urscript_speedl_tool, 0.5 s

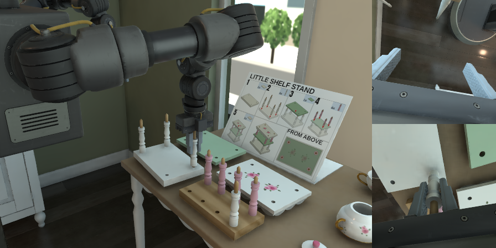R 30 468 923, 0 100 0, 85 0 53, 21. L -282 325 1209, 12 98 -16, -80 0 -61, 110. Base. Camera 567, 0 38 92, 100 -1 0

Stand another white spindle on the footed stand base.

speedl(in_tool([0.000, 0.000, 0.013, 0.00, 0.00, 0.00]), a=5) # right
rq_move(253) # right
speedl(in_tool([0.000, 0.000, 0.000, 0.00, 0.00, 0.00]), a=5) # left
rq_move(0) # left
set_base([0.000, 0.000, 0.000])
